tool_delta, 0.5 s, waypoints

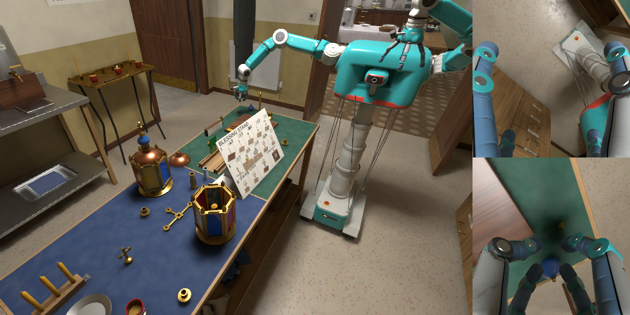R 27 710 1647, -11 98 18, 21 -15 97, 30, tips 0 -21 123, 22 0 123, 0 22 123, -22 0 123. L 664 286 1018, 0 100 0, -86 0 51, 126, tips 0 73 123, 73 0 123, 0 -73 123, -73 0 123. Base. Camera 1645, 0 60 80, 100 1 0

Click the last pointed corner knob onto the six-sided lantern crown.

R508530594500500500501t500500500i500500500m500500500r500500500 L500500500 B500500500
